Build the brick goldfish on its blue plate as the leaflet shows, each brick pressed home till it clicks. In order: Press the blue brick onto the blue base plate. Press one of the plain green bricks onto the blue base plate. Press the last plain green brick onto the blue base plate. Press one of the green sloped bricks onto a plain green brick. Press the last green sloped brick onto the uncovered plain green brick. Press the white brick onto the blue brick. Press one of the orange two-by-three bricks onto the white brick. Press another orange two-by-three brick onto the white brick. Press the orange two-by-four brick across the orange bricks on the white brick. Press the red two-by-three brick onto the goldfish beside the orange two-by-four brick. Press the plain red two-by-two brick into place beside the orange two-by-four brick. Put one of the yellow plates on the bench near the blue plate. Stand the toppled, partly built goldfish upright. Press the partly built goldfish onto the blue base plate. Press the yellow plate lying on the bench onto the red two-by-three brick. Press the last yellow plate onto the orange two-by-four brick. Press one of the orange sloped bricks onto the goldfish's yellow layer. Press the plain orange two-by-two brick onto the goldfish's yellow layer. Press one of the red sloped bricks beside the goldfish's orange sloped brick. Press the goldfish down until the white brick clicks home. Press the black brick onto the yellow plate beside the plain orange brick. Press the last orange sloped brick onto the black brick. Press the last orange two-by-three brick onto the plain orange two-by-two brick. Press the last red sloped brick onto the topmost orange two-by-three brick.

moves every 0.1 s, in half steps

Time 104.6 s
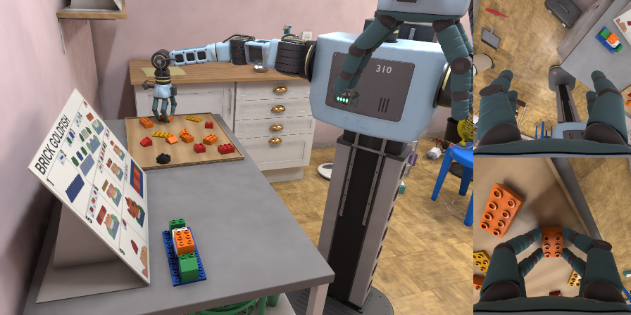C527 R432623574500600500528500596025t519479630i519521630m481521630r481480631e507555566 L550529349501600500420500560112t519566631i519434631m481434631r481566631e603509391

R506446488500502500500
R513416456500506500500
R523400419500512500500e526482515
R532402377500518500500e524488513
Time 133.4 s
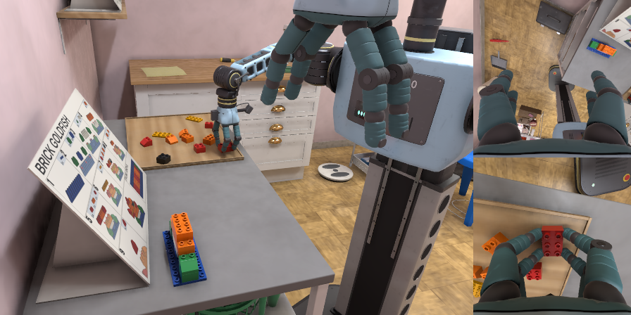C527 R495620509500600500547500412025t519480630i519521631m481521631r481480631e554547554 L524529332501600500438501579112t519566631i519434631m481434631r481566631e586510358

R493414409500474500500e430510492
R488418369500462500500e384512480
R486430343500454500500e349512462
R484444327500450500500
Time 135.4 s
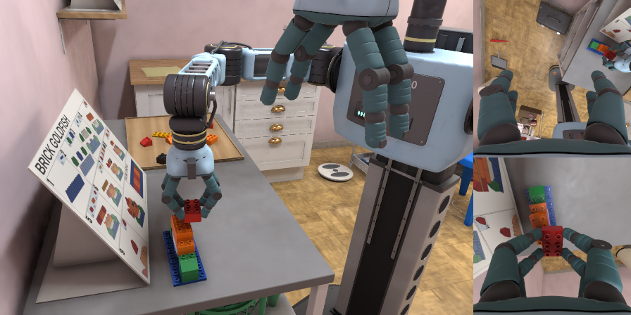C527 R482599384501600502598498521025t519480630i519521631m481521631r481480631e495546459 L524529331500600500438500579112t519566631i519434631m481434631r481566631e587509358

R498520422497474503500
R500514455
hold
hold
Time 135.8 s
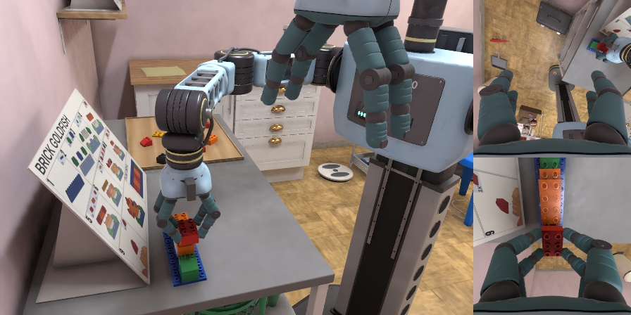C527 R482602374501600501595499532025t519480630i519521631m481521631r481480631e500547448 L524529331500600500438500579112t519566631i519434631m481434631r481566631e587509358

hold
hold
R502500501
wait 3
R501500504
hold
hold
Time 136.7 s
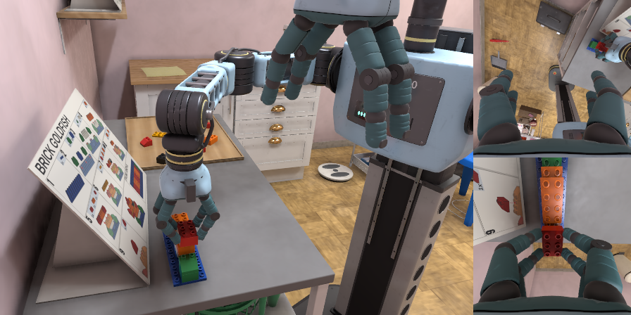C527 R481602374500600500595500532025t519480630i519521631m481521631r481480631e500547448 L524529331501600500438500579112t519566631i519434631m481434631r481566631e587509358

hold
R502506501500498498500
R503512503501496496500
R503520503
R503526503
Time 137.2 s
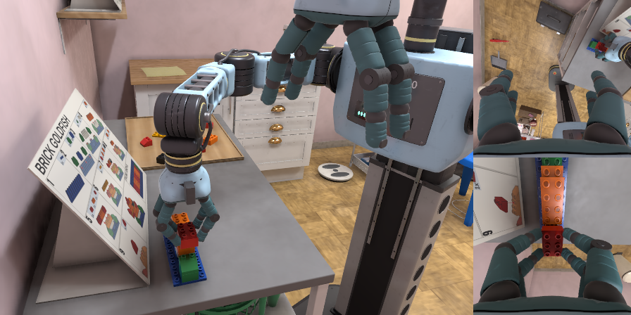C527 R482604374502600501594498533025t519480630i519521631m481521631r481480631e501548448 L524529331500600500438500579112t519566631i519434631m481434631r481566631e587509358

R502528501
R502524501
R501518504
R501512504
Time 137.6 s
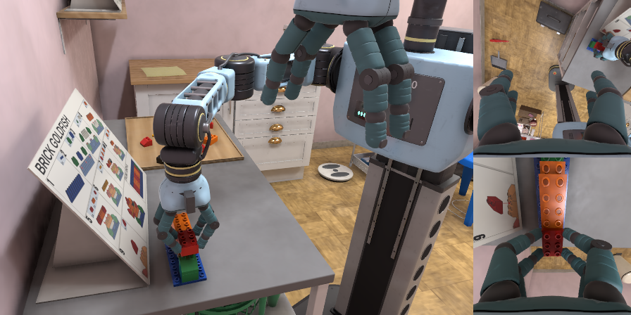C527 R482608374502600501594498534025t519480630i519521631m481521631r481480631e501550448 L524529331501600500438500579112t519566631i519434631m481434631r481566631e587509358

Rt500517494i500469485m500469484
hold
hold
R502504501
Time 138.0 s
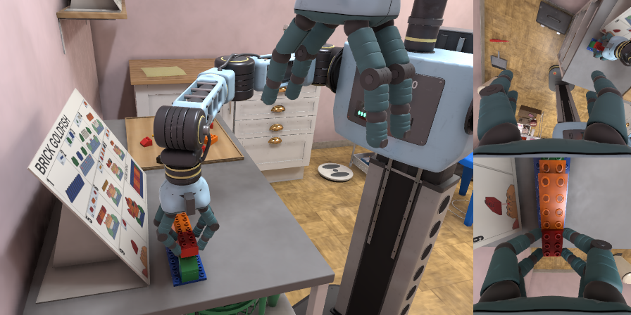C527 R481608374502600501594498534025t519480630i519521631m481521631r481479631e501551448 L524529331500600500438500579112t519566631i519434631m481434631r481566631e587509358

R502506501498500500500
R501508504
R501510506496500499500
R501508506496500499500
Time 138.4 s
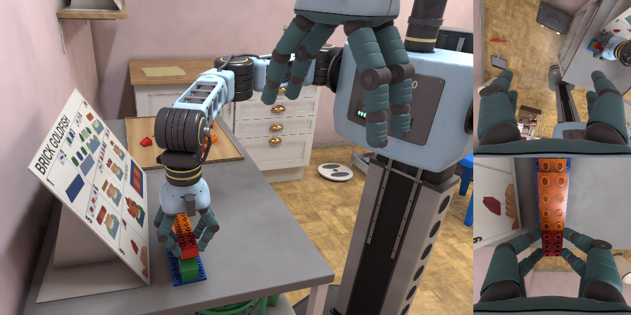C527 R482609374502600500594498534025t519480630i519521630m481521631r481479631e500551448 L524529331500600500438500579112t519566631i519434631m481434631r481566631e587509358

R499506506496500499500
R499508506
hold
R501504504
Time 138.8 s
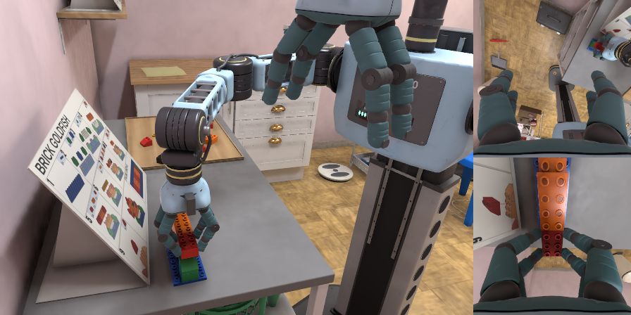C527 R482609374502600498594499534025t519480630i519521630m481521631r481479631e500551450 L524529331500600500438500579112t519566631i519434631m481434631r481566631e587509358

R500502502502500500500
hold
R500502502504500501500
hold
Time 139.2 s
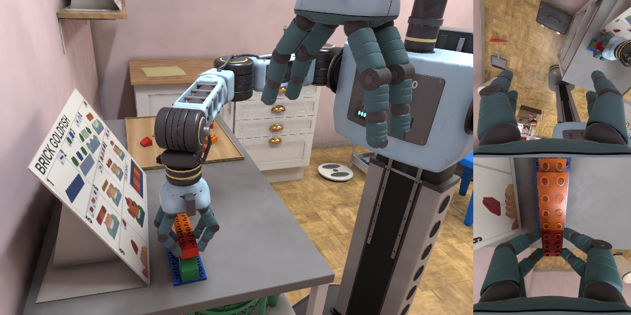C527 R482609374502600500594499534025t519480630i519521630m481521631r481479631e500551449 L524529331500600500438500579112t519566631i519434631m481434631r481566631e587509358

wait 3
R500500502t500513495i500476490m500476489r500523490
Rt500505499i500492498m500491498r500508498
Rt500499500i500501500m500501500r500499500
R500498502t500497500i500503500m500503500r500497500
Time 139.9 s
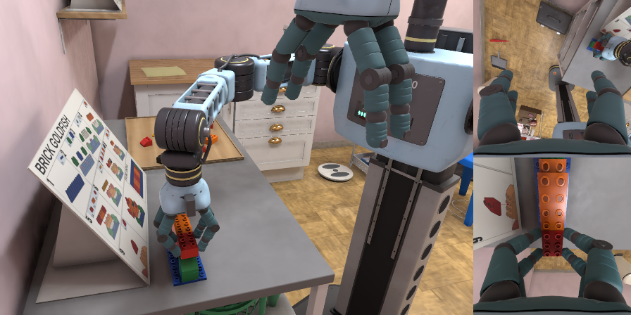C527 R481609374501600500594499534029t519478631i519523631m481523631r481478631e501551448 L524529331500600500438500579112t519566631i519434631m481434631r481566631e587509358

R503490503t500495500i500504500m500505500r500495500
R503476505t500492500i500507500m500507500r500492500
R501448514498500499500
R501426531i500504500r500496500
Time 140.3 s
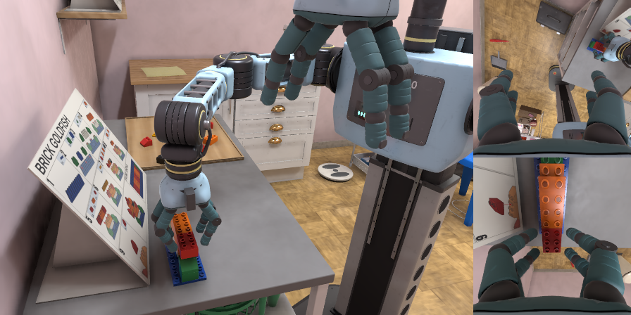C527 R481605375502600500594498534042t519471631i519529631m481529631r481471631e500550449 L524529331501600500438500579112t519566631i519434631m481434631r481566631e587509358

R497418575493498497500
R495426620489496496500
R493446662486496495500
R494466684484496493500
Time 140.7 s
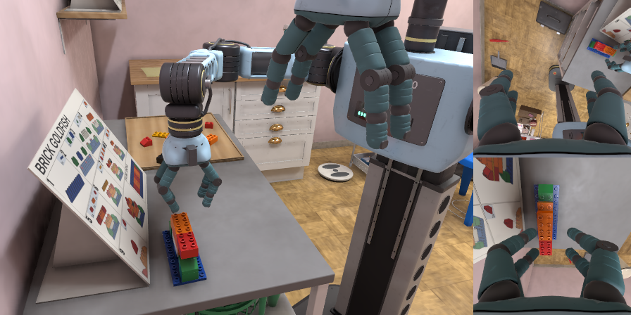C527 R480595392503600494594500535044t519470631i519530631m481530631r481470631e492546467 L524529331501600500438500579112t519566631i519434631m481434631r481566631e587509358

R494484693484496492500
R494498694484496492500
R494508694486494491500
R494512694486496491500
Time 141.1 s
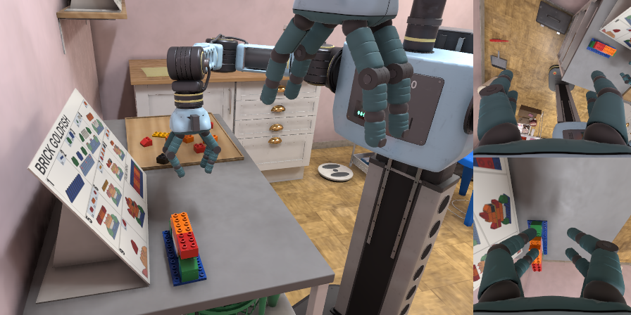C527 R479594421506599484593500537044t519470631i519530631m481530631r481470631e491548500 L524529332501600500438500579112t519566631i519434631m481434631r481566631e587509358

R496518694486494491500
R496522692486496491500
R496526692486494493500
R495528690486496493500
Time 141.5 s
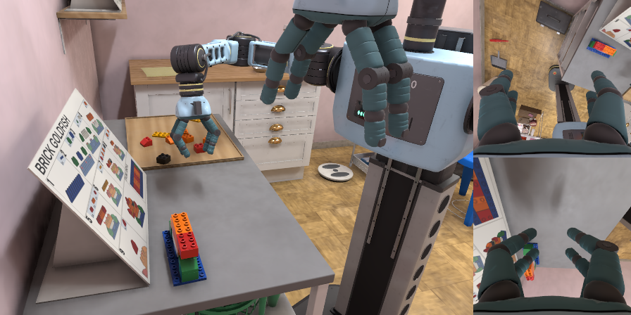C527 R478598450510596476592500540044t519470631i519530631m481530631r481470631e504549529 L524529332501600500438500579112t519566631i519434631m481434631r481566631e587509358

R494532691484496493500
R493534689484496492500e623490596
R493538689484496492500e616494573
R494542684484496493500e601498554
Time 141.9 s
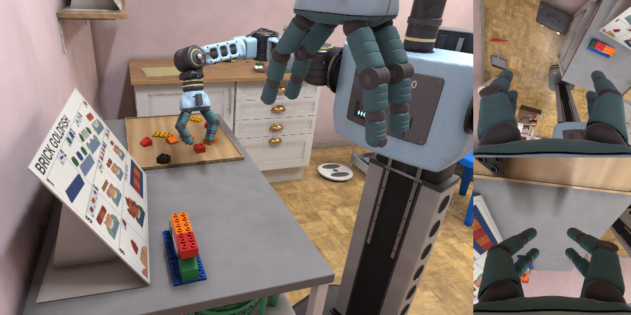C527 R476603479515593467591500542044t519470631i519530631m481530631r481470631e524547546 L524529332501600500438500579112t519566631i519434631m481434631r481566631e586510358

R495544672486496495500e581498538
R496544651488496495500e557500524
R498540615
R500536580495498497500
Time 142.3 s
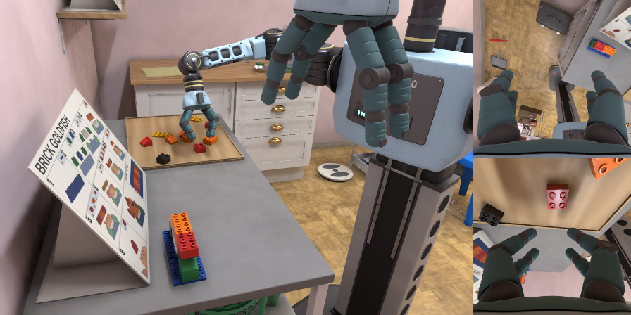C527 R475610501518590461590500543044t519470631i519530631m481530631r481470631e535547551 L524529332501600500438500579112t519566631i519434631m481434631r481566631e586510358

R501524547
hold
hold
hold
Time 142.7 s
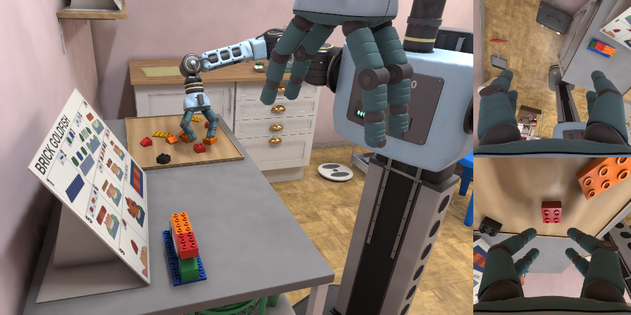C527 R475612505519590461590500544044t519470631i519530631m481530631r481470631e536547551 L524529332501600500438500579112t519566631i519434631m481434631r481566631e586510358

hold
R502500500
R502502500m500499500
R502516500t500504500i500493499m500493499r500507499
R502532500t500502500i500498500m500498500r500502500
R502544500t500506499i500491498m500491498r500509498
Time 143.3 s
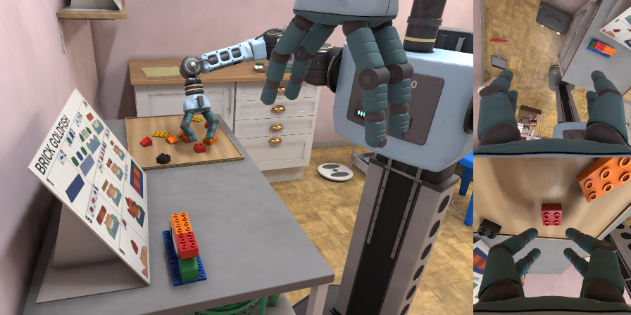C527 R475614505519590461590500544038t519472631i519527630m481526631r481473630e535547551 L524529332501600500438500579112t519566631i519434631m481434631r481566631e586510358

R504546499t500500501i500501501m500502501r500499501
R504536499t500499501i500502501r500498501
R504522499m500504501
R502510500t500499500
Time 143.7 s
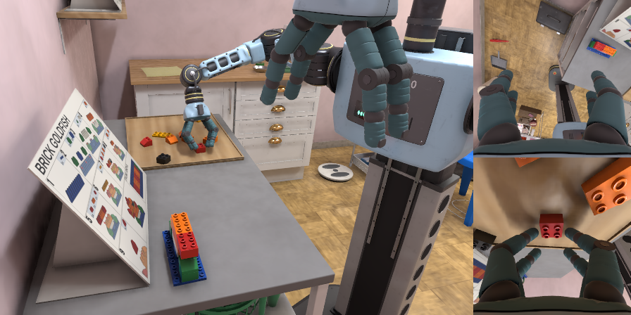C527 R475621505519590461590500544038t519472631i519527631m481527631r481473631e534547550 L524529332501600500438500579112t519566631i519434631m481434631r481566631e586510358

hold
hold
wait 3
R503498497
hold
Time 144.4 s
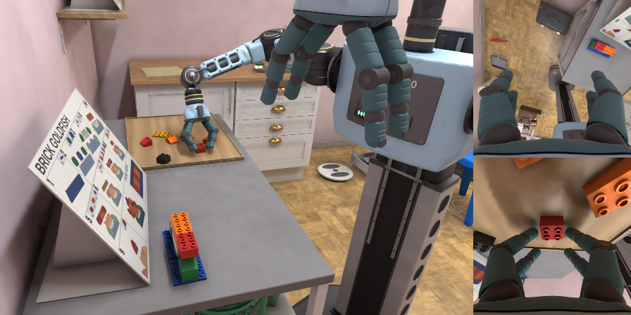C527 R475621505519590461590500544039t519472631i519527631m481528631r481473631e534547550 L524529332501600500438500579112t519566631i519434631m481434631r481566631e586510358

hold
hold
hold
Rt500512500i500488500m500488500r500512500
hold
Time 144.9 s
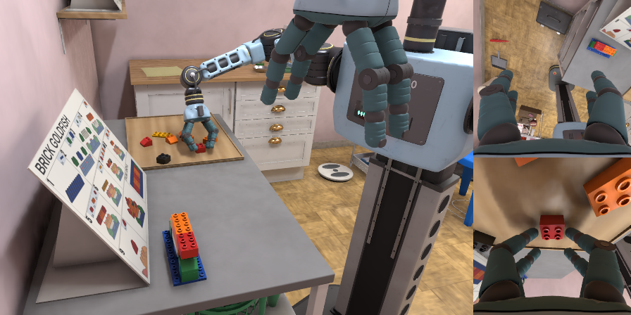C527 R475621505519590461590500544035t519474631i519526631m481526631r481474631e534547550 L524529332501600500438500579112t519566631i519434631m481434631r481566631e586510358

Rt500502499i500496499m500496499r500504499
Rt500507497i500486495m500489496r500511496
R504498499t500516493i500474489m500479490r500521490
Rt500521491i500469485m500472486r500527486
